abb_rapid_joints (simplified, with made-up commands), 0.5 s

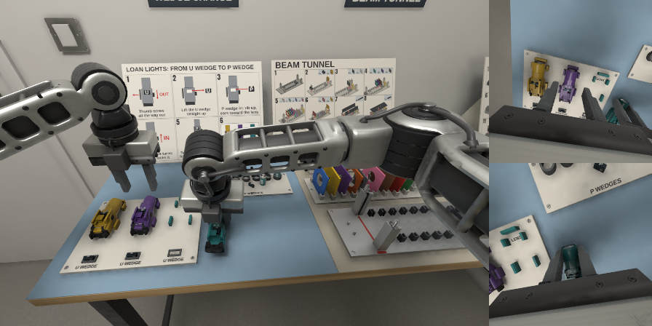R joints 88 12 -96 98 -105 85 95, 430 14 19, 22 -3 -97, -13 -99 0, 28. L joints 83 39 -73 94 83 -102 53, 481 179 92, 4 2 -100, -2 -100 -2, 46. Torso joints 368. Base. Camera 127 -10 396, 80 -9 -59, -11 -99 0
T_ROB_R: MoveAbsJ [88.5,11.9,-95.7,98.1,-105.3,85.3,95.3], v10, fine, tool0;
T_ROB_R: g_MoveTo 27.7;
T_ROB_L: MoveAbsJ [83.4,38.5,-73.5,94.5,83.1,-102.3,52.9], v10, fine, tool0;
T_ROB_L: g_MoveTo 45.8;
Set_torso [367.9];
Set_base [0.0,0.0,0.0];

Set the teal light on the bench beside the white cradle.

T_ROB_R: MoveAbsJ [88.6,12.0,-95.5,98.2,-105.2,85.4,95.3], v10, fine, tool0;
T_ROB_R: g_MoveTo 41.7;
